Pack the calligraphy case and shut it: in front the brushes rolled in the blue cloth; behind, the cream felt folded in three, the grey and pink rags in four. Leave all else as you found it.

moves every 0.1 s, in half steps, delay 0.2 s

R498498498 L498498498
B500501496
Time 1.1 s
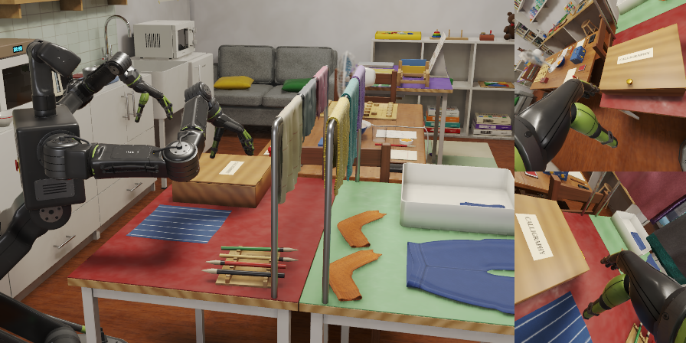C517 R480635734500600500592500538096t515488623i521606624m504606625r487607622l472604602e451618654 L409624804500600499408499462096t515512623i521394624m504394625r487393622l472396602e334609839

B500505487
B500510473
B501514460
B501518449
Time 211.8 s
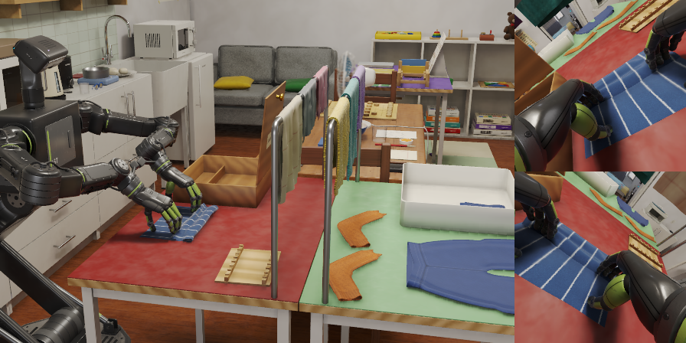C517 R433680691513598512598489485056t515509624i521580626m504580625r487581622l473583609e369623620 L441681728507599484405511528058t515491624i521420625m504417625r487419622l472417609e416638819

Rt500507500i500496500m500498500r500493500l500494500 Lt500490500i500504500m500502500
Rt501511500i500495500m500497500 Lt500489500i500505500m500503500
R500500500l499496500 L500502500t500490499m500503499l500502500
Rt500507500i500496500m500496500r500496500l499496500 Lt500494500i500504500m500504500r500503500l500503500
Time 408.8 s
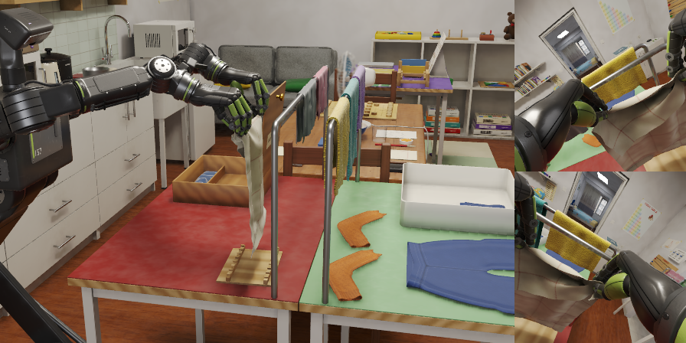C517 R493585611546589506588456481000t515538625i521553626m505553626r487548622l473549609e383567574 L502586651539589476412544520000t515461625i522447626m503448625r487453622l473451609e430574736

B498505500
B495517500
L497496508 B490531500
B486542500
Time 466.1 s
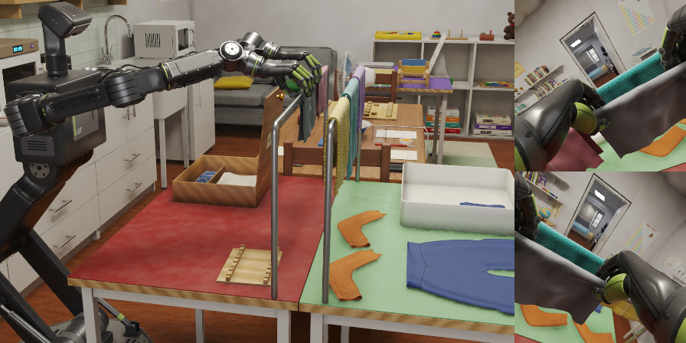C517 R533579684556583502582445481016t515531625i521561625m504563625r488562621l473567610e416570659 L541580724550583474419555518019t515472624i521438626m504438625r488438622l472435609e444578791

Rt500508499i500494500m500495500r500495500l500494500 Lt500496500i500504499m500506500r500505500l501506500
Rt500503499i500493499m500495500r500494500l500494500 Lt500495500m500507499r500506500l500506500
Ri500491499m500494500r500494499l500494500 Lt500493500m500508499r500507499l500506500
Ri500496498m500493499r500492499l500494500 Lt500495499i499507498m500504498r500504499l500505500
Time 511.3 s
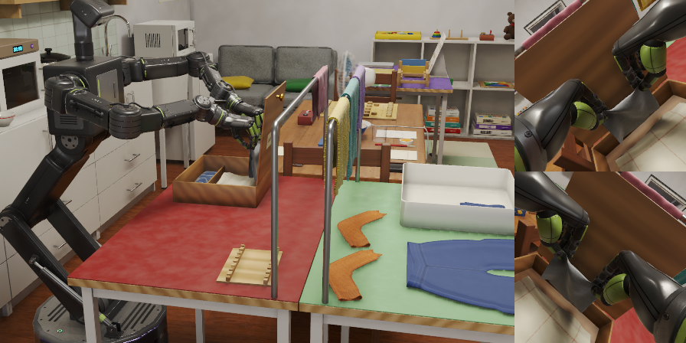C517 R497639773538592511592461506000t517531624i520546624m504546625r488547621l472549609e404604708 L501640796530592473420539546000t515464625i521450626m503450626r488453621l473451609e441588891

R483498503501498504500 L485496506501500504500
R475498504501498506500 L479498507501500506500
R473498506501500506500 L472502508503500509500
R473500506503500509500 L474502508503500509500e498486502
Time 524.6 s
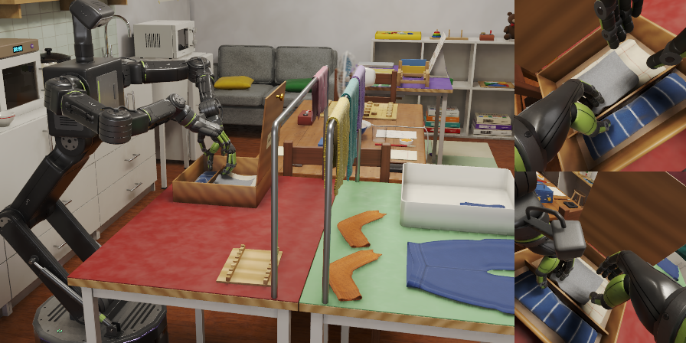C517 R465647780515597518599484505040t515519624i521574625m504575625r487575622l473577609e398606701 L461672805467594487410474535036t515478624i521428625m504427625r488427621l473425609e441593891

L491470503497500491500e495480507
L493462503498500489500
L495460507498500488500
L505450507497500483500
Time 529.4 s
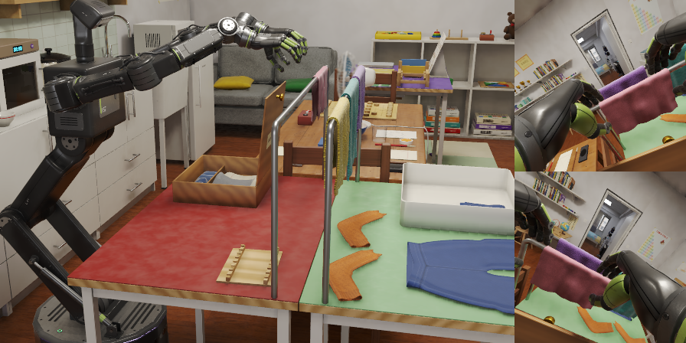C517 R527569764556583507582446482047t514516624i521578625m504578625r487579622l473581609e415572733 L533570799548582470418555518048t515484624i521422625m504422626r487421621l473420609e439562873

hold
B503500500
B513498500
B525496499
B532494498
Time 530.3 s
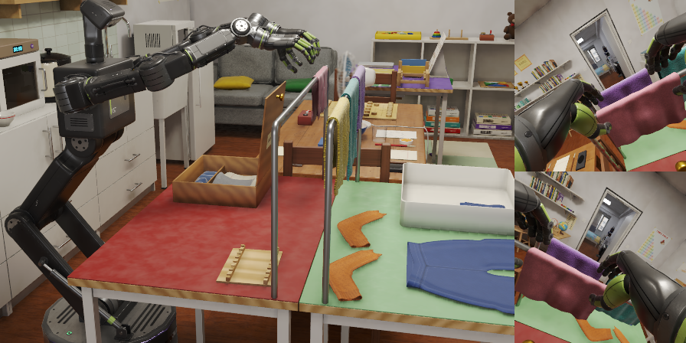C517 R542570756555583507582446482047t514516624i521578625m504578625r487579622l473581609e430572727 L548571791547583470418554519048t515484624i521422625m504422626r487421621l473420609e454563866

hold
hold
R502504498
hold
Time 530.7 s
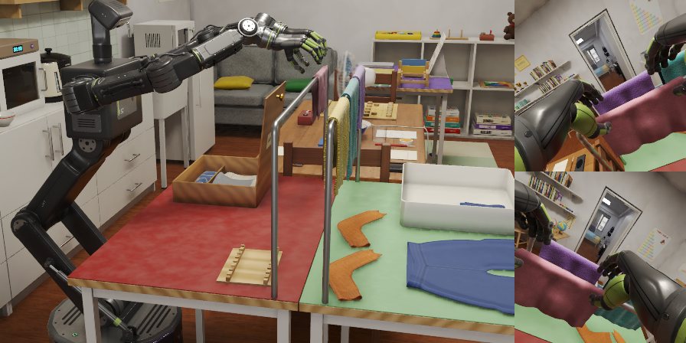C517 R541567756557582507582445482047t514516624i521578625m504578625r487579622l473581609e430572725 L547569792549582469419555518048t515484624i521422625m504422625r487421621l473420609e455562867

hold
hold
hold
hold
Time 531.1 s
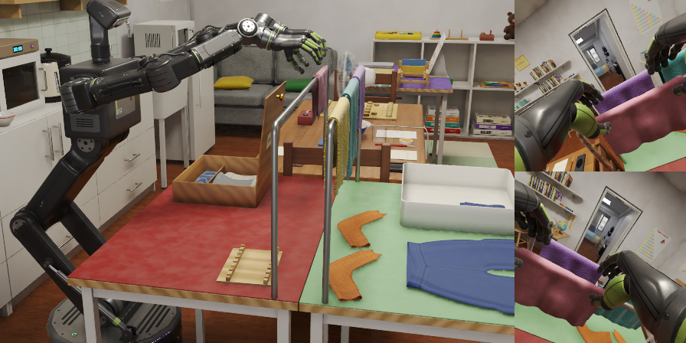C517 R543570756556583507582446482047t514516624i521578625m504578625r487579622l473581609e431572726 L549571791548583470418554519048t515484624i521422625m504422626r487421621l473420609e455563866

R496498499 L496498501
R503508496 L504508499
R509516495 L511516496
R513522492 L515522496
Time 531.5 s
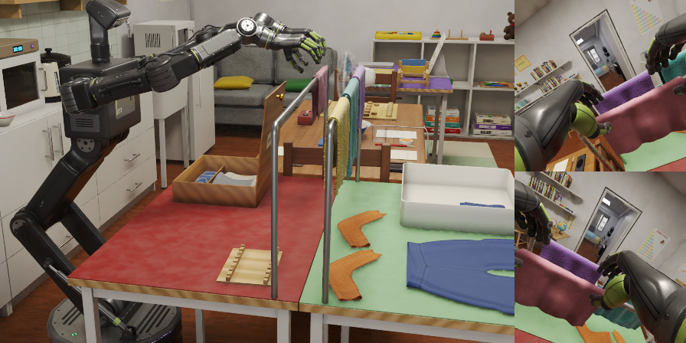C517 R542569756556582507582446482047t514516624i521578625m504578625r487579622l473581609e431572726 L549570791548582469418555519048t515484624i521422625m504422625r487421621l473420609e455563866

R515526492500502500500 L516526499
R515526494 L516526499
R513524494 L514522498
R507518493498500498500 L511518498
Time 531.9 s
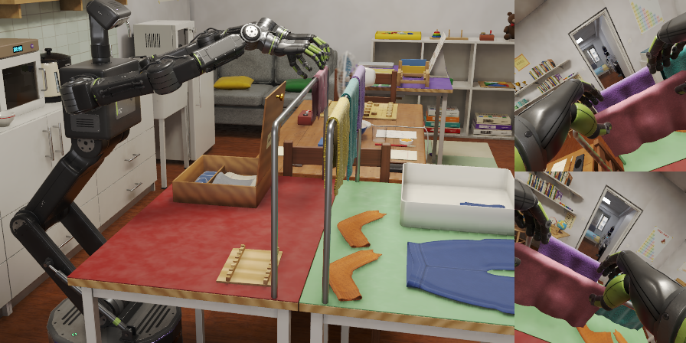C517 R546575754556583506582446481047t514516624i521578625m504578625r487579622l473581609e432575728 L553576791548582469418554519048t515484624i521422625m504422626r487421621l473420609e457566863

R503510494 L507510497
R501504496 L500504498
hold
L496498501
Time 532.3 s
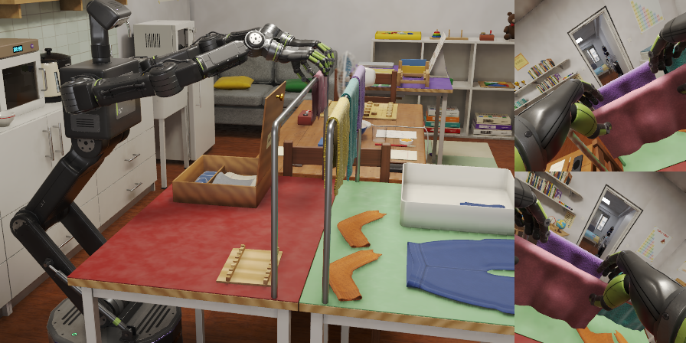C517 R549579753556582506582445482047t514516624i521578625m504578625r487579622l473581609e433576729 L556580790548582469418554519048t515484624i521422625m504422625r487421621l473420609e458568862

hold
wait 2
R494498499
L496496497
hold
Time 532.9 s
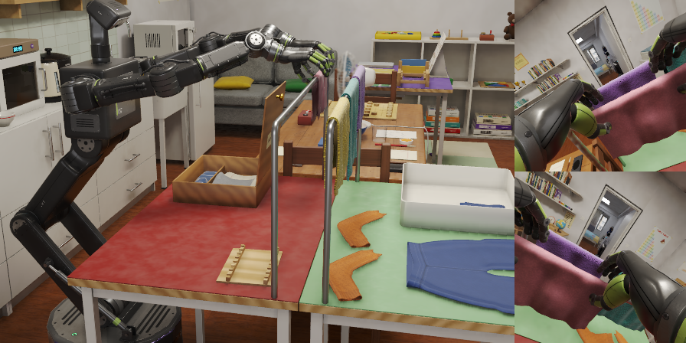C517 R549579753557582506582445482047t514516624i521578625m504578625r487579622l473581609e433577729 L556580790548582469418555519048t515484624i521422625m504422625r487421621l473420609e458568862

hold
hold
R496496499t501505500i500495500m500495500r500495500l500496500 Lt500494500i500505500m500505500r500505500l500505500
hold
Rt500505500m500495500r500495500l500496500 Li500505500m500505500r500505500l500505500
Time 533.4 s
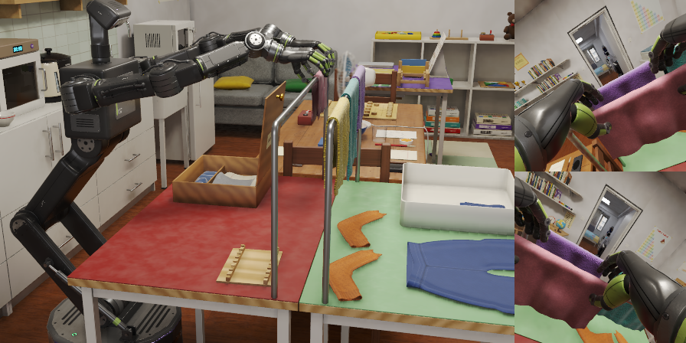C517 R549579753556582506582445482047t514516624i521578625m504578625r487579622l473581609e433577729 L556580790548582469418555519047t515484624i521422625m504422626r487421621l473420609e458568861

Rt500504500i500496500m500495500r500495500l500496500 Lt500496500i500505500m500505500r500505500l499505500
Rt500504500i500496500m500495500r500495500l500496500 Lt500496500i500505500m500505500r500505500l499505500
Rt500504500i500496500m500495500r500495500l500496500 Lt500496500i500505500m500505500r500505500l500505500
Rt500504500i500496500m500495500r500495500l500496500 Lt500496500i500505500m500505500r500505500l500505500
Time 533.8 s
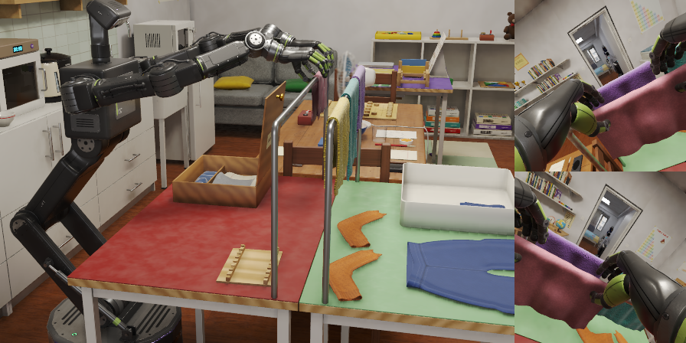C517 R549579753556582506582445482033t515522624i521571625m504570625r487571622l473574609e433576729 L556579790548582469418555519032t515477624i521430625m504430626r488429621l472428609e458568861

Rt500504500i500496500m500495500r500495500l500496500 Lt500496500i500505500m500505500r500505500l500505500
Rt500504500i500496500m500495500r500495500l500495500 Lt500495500i500505500m500506500r500505500l500505500
Rt500504500i500496500m500495500r500495500l500495500 Lt500495500i500505500m500506500r500505500l500505500
Rt500504500i500496500m500495500r500495500l500495500 Lt500495500i500505500m500506500r500505500l500505500
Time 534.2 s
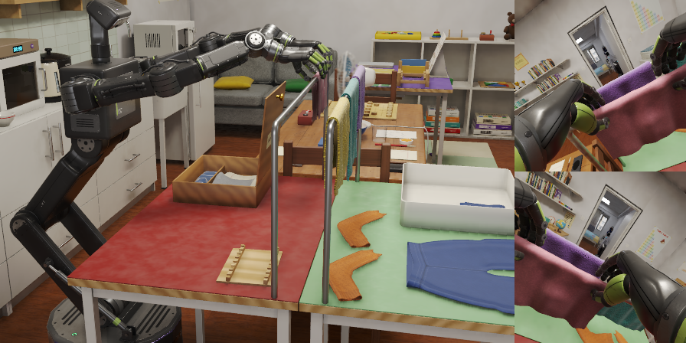C517 R549579753556582506582445482024t515526624i521566625m504565625r487565622l473570609e433576729 L556579790548582469418555519023t515473625i521435625m504435626r488435621l472433609e458568861

Rt500504500i500496500m500495500r500495500l500495500 Lt500495500i500505500m500506499r500505500l500505500
Rt500505500i500496500m500495500r500495500l499495500 L496500501502500500500t500495500i500506500m500507499r500505500l500505500
Rt500506500i500496500m500495500r500495500l499495500 Lt500494500i500507500m500502499r500506500l500505500
Rt500507499i500495500m500494499r500494500l500495500 Lt500492499i500509499r500507499l500505500
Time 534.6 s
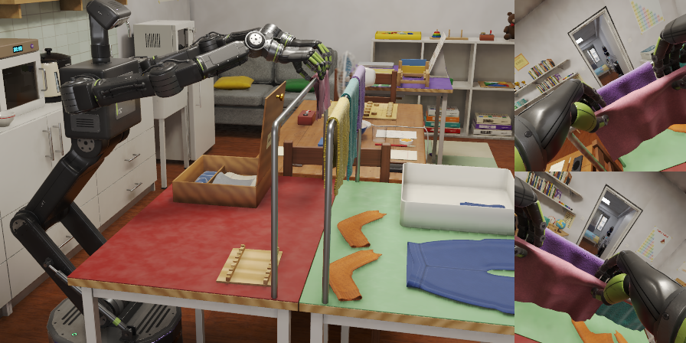C517 R549578753556582506582445482016t515529625i521561625m504559626r487559622l473563609e433576729 L556579790548582470419555519015t515469625i521439626m504439627r487439622l472440609e458568861

R496500499t500503499i500495500m500493499r500493499l500494500 L496504499t500491498i499507498m500506498r500510499l500505500
Ri500494500m500497499r501497499l500494500 Lt501486496i499510497m500508498r501505498l500505500
Ri500493499r501497498l500494500 Lt501482495i499512496m500508498r501506498
Ri500492499l500493500 Li499511496r502507497
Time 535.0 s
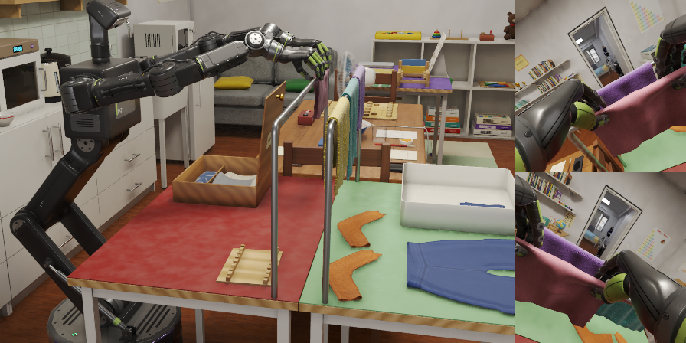C517 R549578753557582506582445482015t515528625i521558626m503557627r487557623l472556610e433576729 L556578790548582470419555519014t515469626i521441627m503440626r486442624l472447609e458568861

Rt500506499i500493499m501496499l501497499 Lr501506498
Rt500511498i499493498m501495498l501496499 Lt501481494m501508497l500501500
Rt501516496i499491496m500493497r500497499l501495498
Rt501519495i499489496l500497499 L496508499
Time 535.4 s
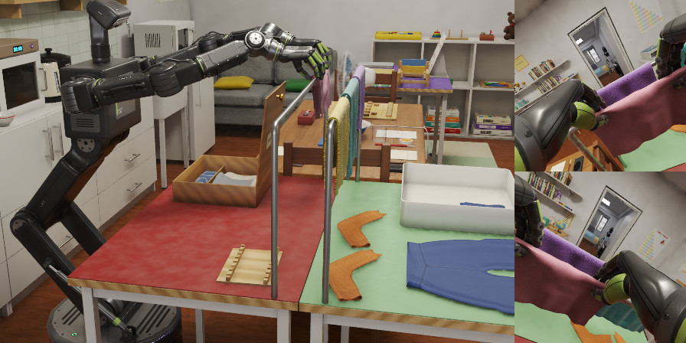C517 R549578753557582505582445482015t515527625i522557627m504557627r487557622l472555610e432576729 L556578790548582470419555519013t515469626i521441627m503441627r487442623l472448609e458568861

Ri499489496l500496499
Rm501493497
hold
hold
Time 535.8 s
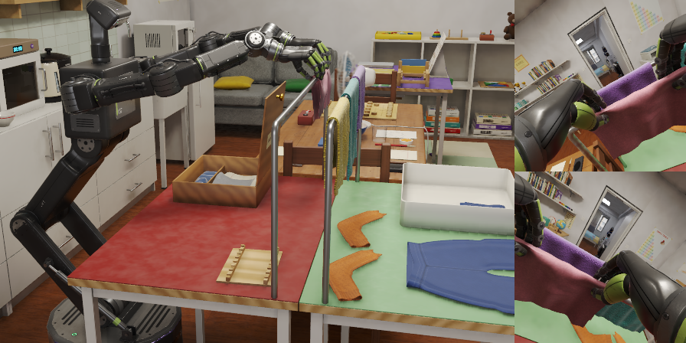C517 R549578753557582505582445483014t515528625i522557627m503557627r487557622l472555610e433576729 L556578790548582470419555519013t515469626i521441627m504441627r487442623l472449609e458568861

hold
R496504501504504501500t501519495i499488496m501492497 L496512499500498502500t502481494i499512496
R494504501506504501500t501520494r501496498 L496514499t502479494
Ri499487495m500492496 L494512501502498502500
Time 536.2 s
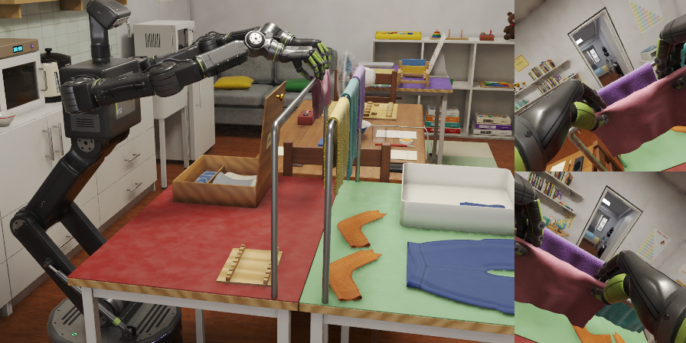C517 R549578753557582505582445483014t515528625i522557627m504557627r487557622l472555610e433576729 L555578790548582470419555519012t515468626i521442626m504441627r487442623l472449609e458568861

R491500503t501521494 L494510501
R491498503r500496499 L494508501t502481494
R489496504 L492506501t501487496i500509497m500508497r501506498
R487494504 L492506501t501489497
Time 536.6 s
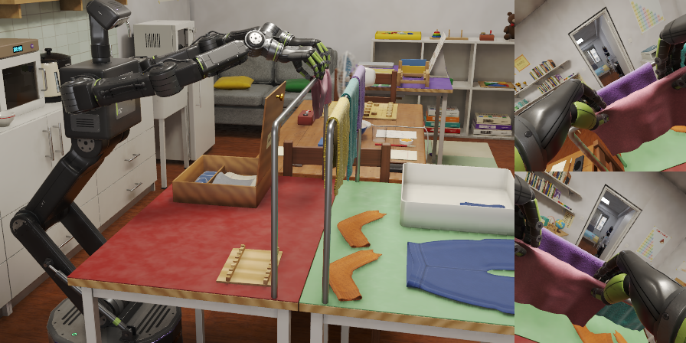C517 R549578753556582506582445481014t515528625i522557627m503557627r487558622l472555611e432576729 L555578790549582470419555519011t515467626i521442626m504440627r487441623l472449609e457567862

R487492504r501495498 L494506501t500494498i500504499
R485490504 L492504501m501506498
R485488504 L491502503
R483486505 L489500502t500494498
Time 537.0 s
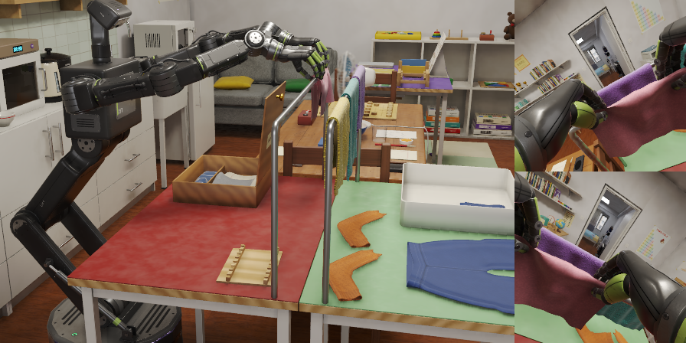C517 R548578753556583506582446481014t515529625i523558627m503558627r487558623l472555610e432576728 L554577790548582470418555519002t516461624i521446625m503442627r487443623l472449609e457567863

R483484505 L488496502t500493498i500505498
R485486504t502516495i498488496 L486494502t500492498i500506498m500506498
R490492500t501507498i499496499m501494498l500499500 L489492502t501490497m500505498r500502499
R492490501 L494488501t501489496i499508497m500504498l500501500
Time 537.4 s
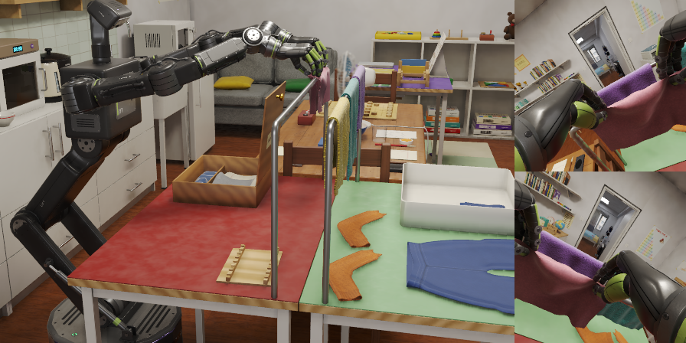C517 R546574754557582506581445480000t515538623i522551625m504552624r488554621l472551609e431575727 L552576791548583471418554519000t516460624i521446626m504446625r488447622l472449609e457566863

R492486501t502507498i499494498 L492486501t501488495m500504498
R492488501t502509497i499493498m500497499l500499500 L490488500t501487495i499510496
Rt502511497
Rt502512496i499492497m500497499
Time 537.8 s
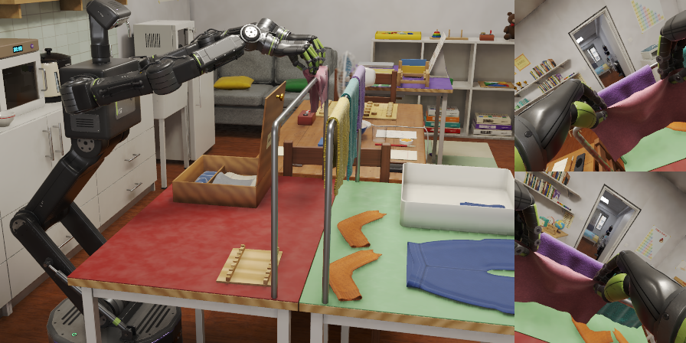C517 R545573754556582506582446480000t514538623i521551625m504551625r488553621l472550609e431574726 L551574791548583471418554518000t516460624i521446626m504447625r488448621l472450609e456565864

Rm500497499l500499500 Li499509497
Rt502513496i499491497m500496499
hold
hold
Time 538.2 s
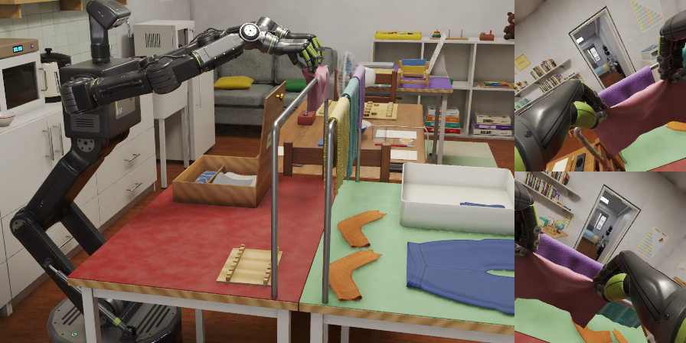C517 R545573754556582506582446480000t514538624i521551626m504550625r488553621l472549609e431573726 L551574791548583471418554518000t516460624i521446626m504447625r488448621l472450609e456565864

Rt503514495i499490496m501495498
hold
hold
hold
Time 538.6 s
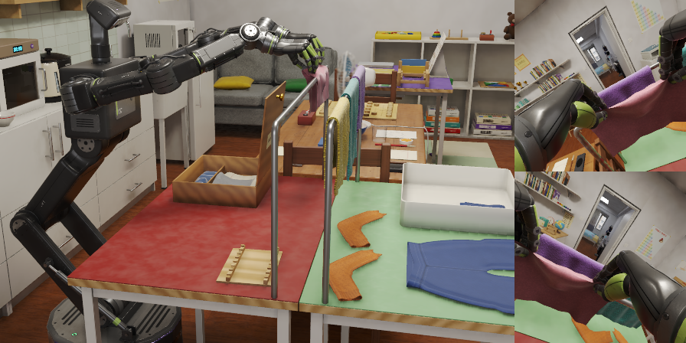C517 R545573754556582506582446480000t514538624i521550626m504549625r488553621l472549609e431573726 L551574791548583471418554518000t516460624i521446626m504447625r488448621l472450609e456565864

hold
hold
hold
hold
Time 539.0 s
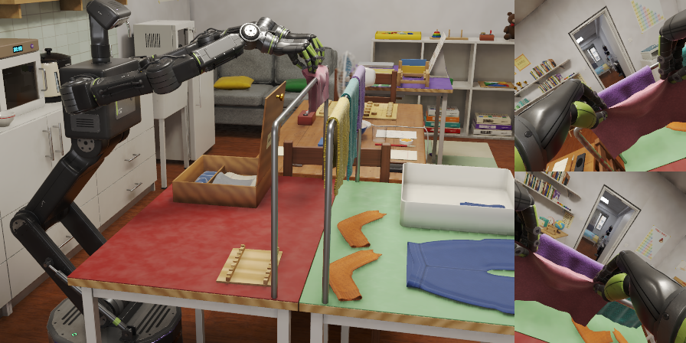C517 R545573754556582506582446480000t514538624i520551626m504549625r488553621l472549609e431573726 L551574791548583471418554518000t516460624i521446626m504447625r488448621l472450609e456565864

hold
hold
hold
hold
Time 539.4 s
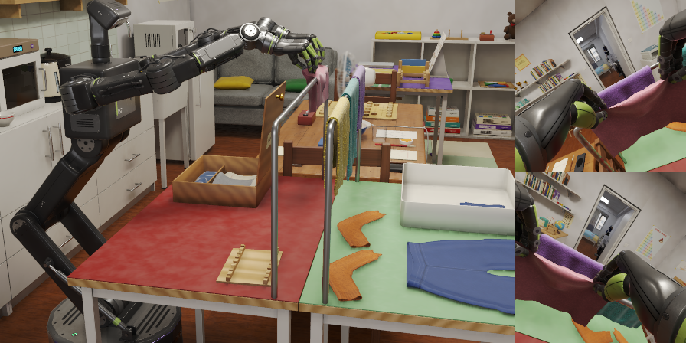C517 R545573754556582506582446480000t514538624i520551626m504549625r488553621l472549609e431574726 L551574791548583471418554518000t516460624i521446626m504447625r488448621l472450609e456565864

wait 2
R494490501 L494490501
R489480502500500502500 L492480501
R486468502 L488468502500500502500e493482493
R483462503 L483462503
R479460503 L479456505
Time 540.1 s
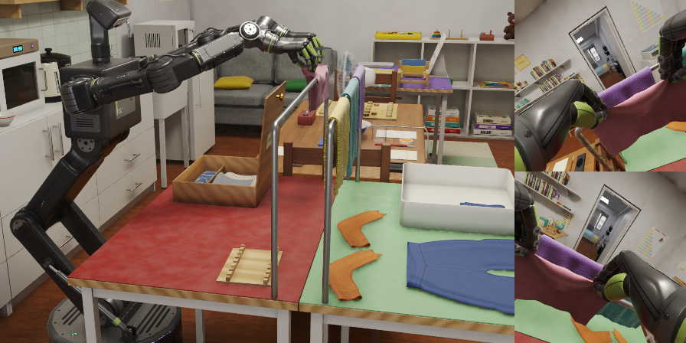C517 R544570754556583506582446480000t514538624i520551626m504549625r488553621l472549609e431571727 L551572791548583470418554518000t516460624i521446626m504447625r488448621l472450609e456563864

R477458504 L477458504
R477458504500498502500 L475458504
R475458504 L475458504500500502500
R473458506500500502500 L473456506
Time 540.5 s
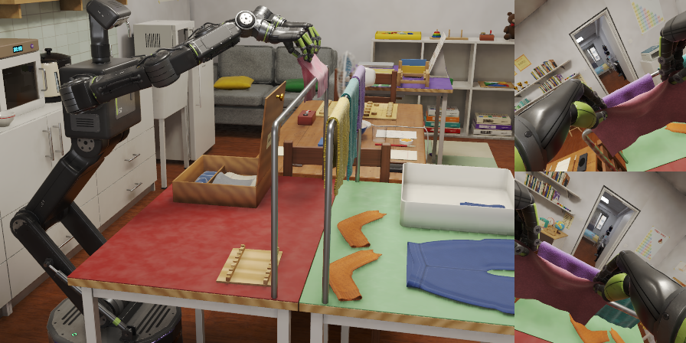C517 R539560755555583507582447481000t514538624i520551626m504549625r488553621l472549609e429567727 L546562792547583471417553518000t516460624i521446626m504447625r488448621l472450609e454559865

R471456505500500502500 L471456505502500502500
R468456507 L468456507502500502500
R466454507500500502500 L466456507
R465458506501500504500 L464458508502500502500
